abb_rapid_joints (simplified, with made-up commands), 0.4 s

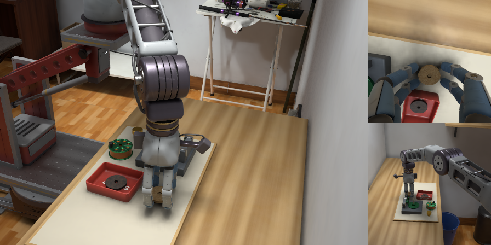R joints 53 77 35 0 68 23, 730 -632 31, 0 0 -100, 24 -97 0, 42, tips 18 -29 146, 18 29 146, -18 30 147, -18 -30 146. Torso joints 450. Base. Camera 964 -1209 561, -27 82 -51, 94 34 4
MoveAbsJ [53.5,77.2,34.7,-0.1,68.2,22.6], v10, fine, tool0;
g_MoveTo 42.5;
Set_thumb [18.3,-29.0,146.4];
Set_index [18.4,29.5,146.5];
Set_middle [-18.4,29.6,146.6];
Set_ring [-18.4,-29.5,146.4];
Set_torso [450.4];
Set_base [0.0,0.0,0.0];

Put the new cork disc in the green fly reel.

MoveAbsJ [53.5,77.3,34.9,-0.1,67.9,22.6], v10, fine, tool0;
g_MoveTo 29.0;
Set_thumb [18.3,-22.0,146.3];
Set_index [18.4,21.5,146.5];
Set_middle [-18.4,21.7,146.6];
Set_ring [-18.4,-23.3,146.4];
Set_base [-0.2,0.0,0.0];
